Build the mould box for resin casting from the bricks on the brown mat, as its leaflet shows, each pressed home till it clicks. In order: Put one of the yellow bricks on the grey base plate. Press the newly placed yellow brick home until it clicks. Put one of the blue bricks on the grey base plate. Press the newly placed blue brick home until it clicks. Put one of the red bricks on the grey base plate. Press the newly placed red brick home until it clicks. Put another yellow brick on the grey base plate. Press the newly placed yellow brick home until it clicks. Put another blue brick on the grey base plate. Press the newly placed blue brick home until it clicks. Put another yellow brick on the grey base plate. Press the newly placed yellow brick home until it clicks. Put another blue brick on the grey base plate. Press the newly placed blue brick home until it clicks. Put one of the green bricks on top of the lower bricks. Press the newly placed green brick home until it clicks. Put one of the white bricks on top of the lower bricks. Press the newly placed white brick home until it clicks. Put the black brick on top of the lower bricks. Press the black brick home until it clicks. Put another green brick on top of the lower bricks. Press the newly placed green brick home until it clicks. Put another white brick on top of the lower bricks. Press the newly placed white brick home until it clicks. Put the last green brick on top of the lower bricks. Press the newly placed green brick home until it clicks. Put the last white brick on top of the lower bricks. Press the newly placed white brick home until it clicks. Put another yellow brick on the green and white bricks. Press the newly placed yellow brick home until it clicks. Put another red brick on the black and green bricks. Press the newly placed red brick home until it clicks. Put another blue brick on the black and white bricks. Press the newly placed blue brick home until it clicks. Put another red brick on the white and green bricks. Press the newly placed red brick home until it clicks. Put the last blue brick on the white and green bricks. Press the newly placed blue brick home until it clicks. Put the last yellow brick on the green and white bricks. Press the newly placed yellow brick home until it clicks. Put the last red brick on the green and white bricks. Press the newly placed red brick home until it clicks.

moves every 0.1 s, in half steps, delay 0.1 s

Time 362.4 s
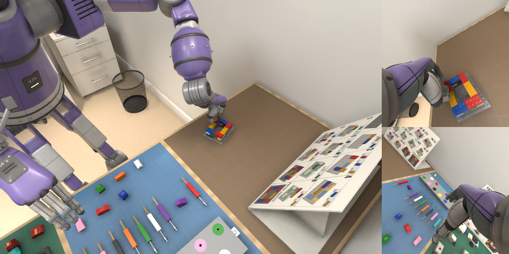C548 R428608300500600500586500449096t515488623i521606624m504606625r487607622e347586274 L517656398500600500443500418002t517466606i518440608m507457574r490460566e483562433

L498534500e500524492
L496532501e500524492
L496532501t501502502i499498502e499520494
L496530501500502502500t501499501i500500502m500500499r500500499
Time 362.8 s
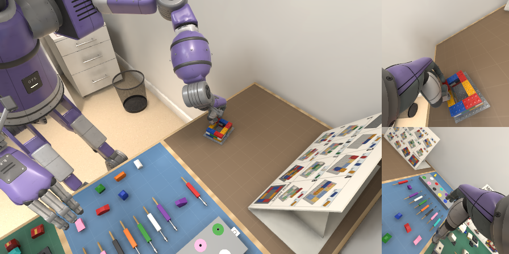C548 R428608300500600500586500449096t515488623i521606624m504606625r487607622e347587274 L517658398501600500443500418000t517464603i519441604m507457574r490460566e483564432

Lt501497501i500502502m500500497r500500497
L497530503t501496501i500503502
Lm500500497r500500497
Lm500500497r500500497
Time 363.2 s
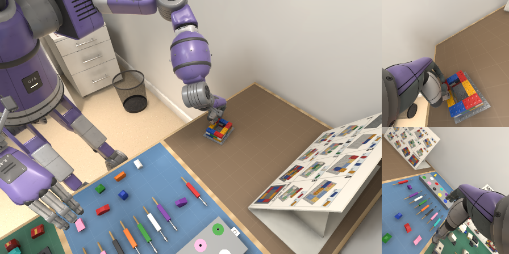C548 R428608300500600500586500449096t515488623i521606624m504606625r487607622e347587274 L517658398502600500443501418000t517462602i519442603m507457571r490460563e483564432

L496526499m500500497
L496520501t501499502m500500497r500500497
L498512500
L499506502t501500502m500500497r500499497
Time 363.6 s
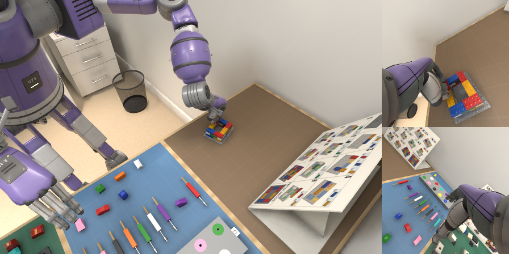C548 R428608300500600500586500449096t515488623i521606624m504606625r487607622e347587274 L518658398501600500443501418000t517461602i519442603m507457567r490460560e483564433

L500500502m500500497
Lt500502502r500499498
Lt500503501i500499502m500499499r500499500
Lt500503501i500498502m500499502r500499501
Li499497502m500500503r500500503
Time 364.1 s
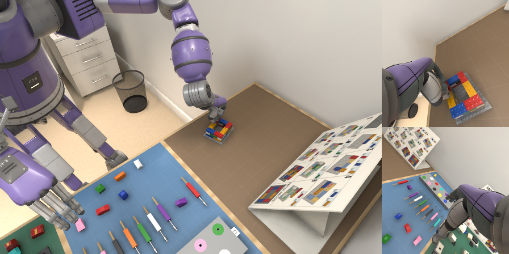C548 R428608300500600500586500449096t515488623i521606624m504606625r487607622e347587274 L518658399500600500443500418000t518462604i519444605m507456564r490458557e483563433

L500500500t500503502m500500504
L500488500t499508505i498492505m500500504r500501503
L500470500t497517509i498484507m500500502r500501505
L496444501t497523509i497476509m499500502r500501505
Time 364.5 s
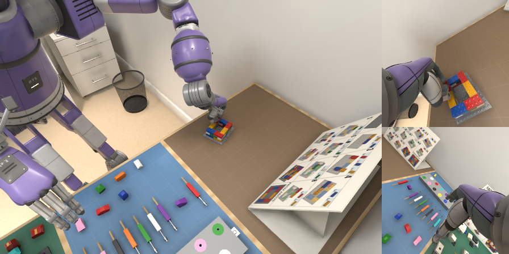C548 R428608300500600500586500449096t515488623i521606624m504606625r487607622e347587274 L518656399500600500443500418005t517468608i518438609m507456569r490459561e483561434

L488424501t497517505i498480506m499500505r500501504e498458525
L473408500t499512502e494450536
L461404499e492448535
L446406499e492450533
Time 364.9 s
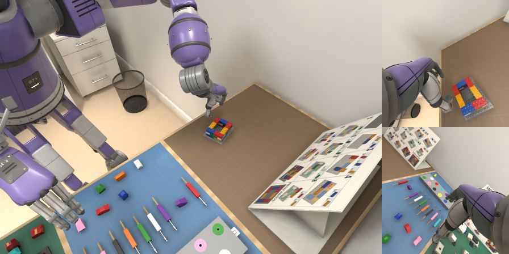C548 R428608300500600500586500449096t515488623i521606624m504606625r487607622e347587274 L514640399500600500442500418038t514489615i515416616m506456574r490460566e482551440

L438416501
L443438502
L455458501
L475480500
